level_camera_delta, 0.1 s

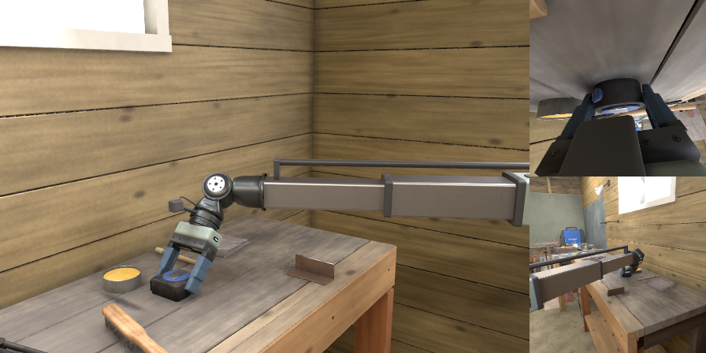R -184 427 933, -37 74 -56, 83 0 -56, 76. Camera 450, 0 22 98, 100 0 0

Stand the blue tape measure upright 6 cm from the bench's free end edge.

R500500500500500500460
